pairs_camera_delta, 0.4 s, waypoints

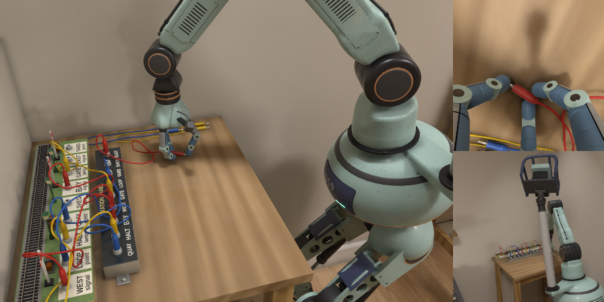R -131 3 1076, 4 83 56, -99 9 -7, 26, tips 0 -34 147, 12 7 147, -14 8 147. Base. Camera 612, 0 -83 -55

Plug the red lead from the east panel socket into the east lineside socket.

position x=+0 y=+0 z=-1 rotation rx=+1.5 ry=+8.0 rz=-12.2 grip=-1 thumb thumb_x=+0 thumb_y=+0 thumb_z=+0 index index_x=+0 index_y=+0 index_z=+0 middle middle_x=+0 middle_y=+0 middle_z=+0 | base forward=+0 left=+0 turn_left=+0.0
